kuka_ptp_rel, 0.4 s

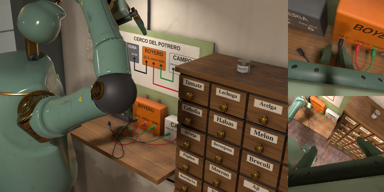R joints 133 52 -55 116 -103 122 -36, 293 -173 616, 54 42 -73, 84 -36 41, 110. L joints 10 8 15 112 26 -103 50, 467 427 84, 50 34 -79, 55 -83 -1, 24. Torso joints 427. Base. Camera 34 -1157 849, 29 88 -37, 95 -31 1

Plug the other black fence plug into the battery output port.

L: PTP_REL {A1 -0.02, A2 -5.90, A3 3.17, A4 4.37, A5 -8.85, A6 -6.76, A7 9.53}
